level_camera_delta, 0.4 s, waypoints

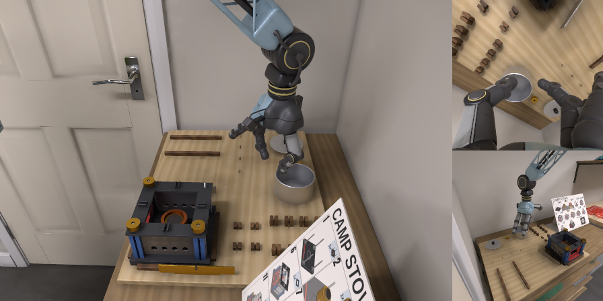R 105 502 666, -3 100 4, -59 -5 80, 40, tips 0 -33 176, 30 125 157, 0 31 178, -30 125 157. Base. Camera 634, -1 58 81, 100 2 0

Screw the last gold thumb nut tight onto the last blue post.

R573525590499446498501t500500500i500500500m500500500r500500501 B500500500
